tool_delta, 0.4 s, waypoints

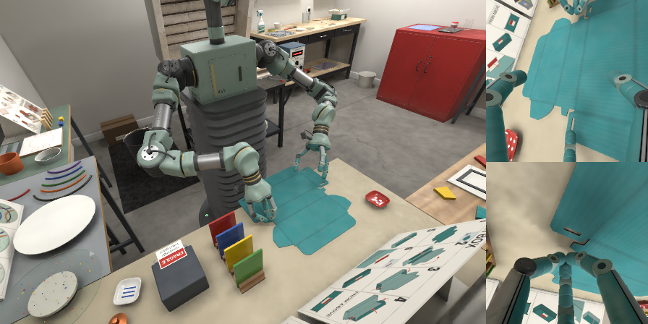R 41 658 505, 29 91 -29, 87 -13 48, 1, tips 0 -11 146, 7 2 146, -8 2 147. L 232 613 683, -27 61 -74, -89 14 44, 124, tips 0 68 147, 59 -34 147, -66 -31 146. Base. Camera 1549, -4 63 78, 100 7 0

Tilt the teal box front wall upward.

R507555502505532480499t500504500i499500500m501500499 L465592435487519500497i499500500m507498501 B500500500
